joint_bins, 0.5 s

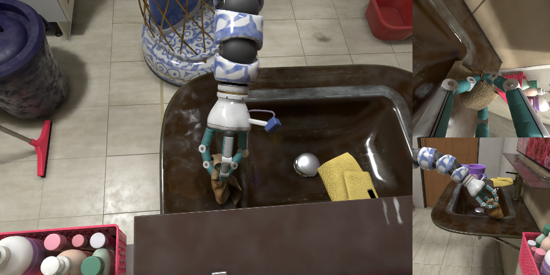R joints 49 8 -11 19 -32 -16 74, 722 -741 892, 47 -66 -59, -54 -74 40, 10, tips 0 -9 145, 11 5 147, -13 12 145. Torso joints 719. Camera 786 -920 1489, -21 33 -92, 76 65 6

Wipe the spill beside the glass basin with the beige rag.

104 128 125 122 86 129 180 0 128 118 136 140 135 142 116 134 140 128
